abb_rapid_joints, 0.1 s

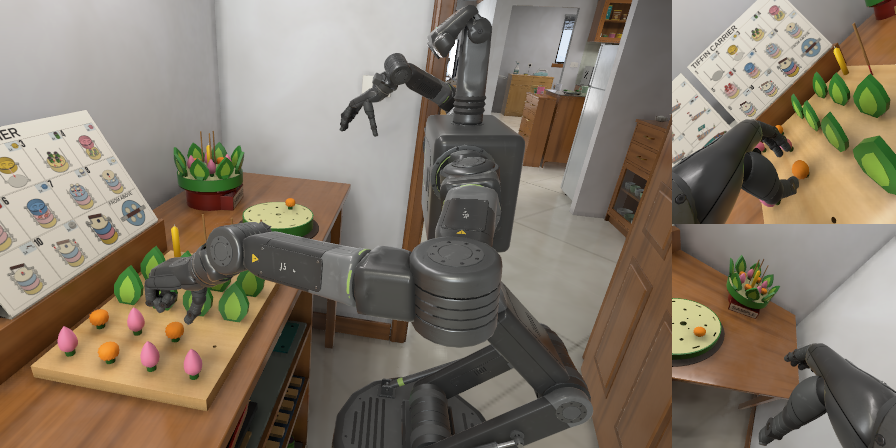R joints 79 109 -37 136 92 -89 52, 282 -412 273, 1 0 -100, 93 -37 0, 96, tips 15 -12 123, 21 106 124, 4 106 125, -13 107 122, -28 104 102. L joints 80 82 -83 106 74 -34 16, 518 387 93, 23 -6 -97, -94 25 -23, 37, tips 15 -21 124, 24 -73 125, 6 -73 126, -10 -40 66, -21 -39 60. Torso joints 250. Base. Camera 186 954 536, 10 -91 -40, -99 -13 5
T_ROB_R: MoveAbsJ [78.6,109.3,-36.7,136.2,92.4,-88.9,51.6], vmax, fine, tool0;
T_ROB_R: g_MoveTo 96.0;
T_ROB_R: Set_thumb [14.9,-12.0,123.1];
T_ROB_R: Set_index [21.1,105.7,124.2];
T_ROB_R: Set_middle [3.9,106.3,125.3];
T_ROB_R: Set_ring [-12.5,106.7,121.6];
T_ROB_R: Set_little [-28.1,104.4,102.2];
T_ROB_L: MoveAbsJ [80.5,81.7,-83.3,105.8,73.5,-34.1,16.4], vmax, fine, tool0;
T_ROB_L: g_MoveTo 37.5;
T_ROB_L: Set_thumb [14.7,-20.7,124.3];
T_ROB_L: Set_index [24.0,-73.3,125.2];
T_ROB_L: Set_middle [6.0,-73.1,125.5];
T_ROB_L: Set_ring [-9.6,-40.4,66.0];
T_ROB_L: Set_little [-21.3,-38.9,59.6];
Set_torso [249.6];
Set_base [0.0,0.0,0.0];

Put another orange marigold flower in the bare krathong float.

T_ROB_L: MoveAbsJ [79.7,81.3,-83.7,105.4,72.6,-33.1,17.0], vmax, fine, tool0;
T_ROB_L: g_MoveTo 37.6;
T_ROB_L: Set_thumb [14.8,-20.6,124.3];
T_ROB_L: Set_index [24.0,-72.7,125.2];
T_ROB_L: Set_middle [5.9,-73.1,125.6];
T_ROB_L: Set_ring [-9.5,-40.5,66.1];
T_ROB_L: Set_little [-21.4,-39.3,59.2];
Set_base [0.0,0.2,0.0];
